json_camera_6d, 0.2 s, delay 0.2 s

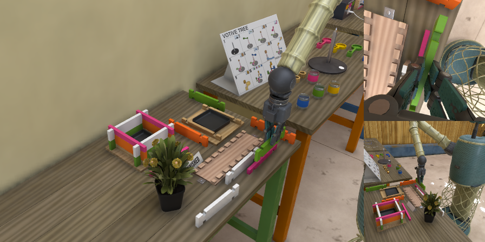R 323 58 1344, 0 82 57, 76 37 -54, 11. Base. Camera 911, 0 -82 -57
{"arm": {"position": [0.323, 0.058, 1.344], "rotation": [0.650, -0.434, 0.624, 0.760, 0.368, -0.536], "gripper": 0.011}, "base": [0.000, 0.000, 0.000]}

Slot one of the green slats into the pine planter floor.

{"arm": {"position": [0.265, -0.004, 1.387], "rotation": [0.650, -0.435, 0.623, 0.760, 0.367, -0.537], "gripper": 0.000}, "base": [0.000, 0.000, 0.000]}
